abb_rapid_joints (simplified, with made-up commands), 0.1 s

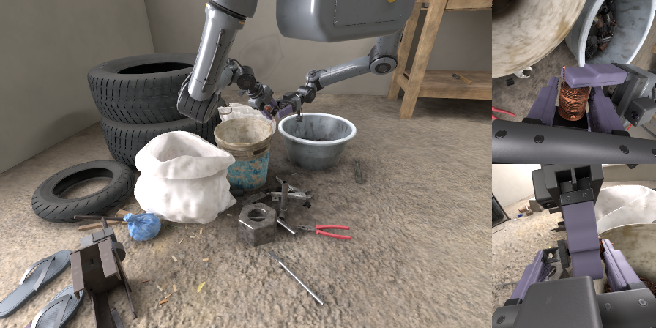R joints 17 33 -45 79 -63 32 3, 339 -36 382, -17 97 -16, 99 16 -7, 71. L joints 17 21 -42 101 -68 -35 -50, 353 -41 377, 2 -62 -79, 18 -77 61, 42. Torso joints 11. Base. Camera -543 572 777, 76 -40 -52, -49 -87 -4
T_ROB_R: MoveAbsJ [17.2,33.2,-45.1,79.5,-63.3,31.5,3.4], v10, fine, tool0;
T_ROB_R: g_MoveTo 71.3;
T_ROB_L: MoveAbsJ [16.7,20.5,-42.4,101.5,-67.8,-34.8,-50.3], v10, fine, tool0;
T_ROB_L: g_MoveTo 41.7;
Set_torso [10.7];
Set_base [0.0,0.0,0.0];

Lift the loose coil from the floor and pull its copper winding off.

T_ROB_R: MoveAbsJ [17.2,33.4,-45.1,79.5,-63.4,31.6,3.4], v20, fine, tool0;
T_ROB_R: g_MoveTo 61.6;
T_ROB_L: MoveAbsJ [16.7,22.1,-41.4,104.7,-69.5,-34.8,-47.6], v150, fine, tool0;
Set_base [-0.1,0.0,0.0];
